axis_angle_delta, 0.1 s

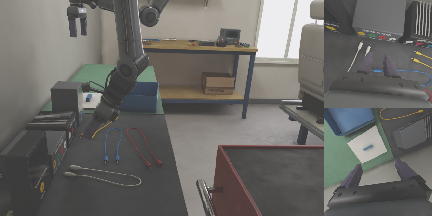R 515 3 375, 0 0 -100, 0 100 0, 94. L 238 510 115, 52 15 -84, 26 -97 -1, 34. Base. Camera -149 1301 511, 17 -93 -33, -98 -20 4

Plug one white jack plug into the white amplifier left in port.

right position: 0.0 0.0 0.0
left position: -0.6 2.6 -2.6; rotation: 0.00 0.00 -1.00 8.5
base: 0.0 0.0 0.0
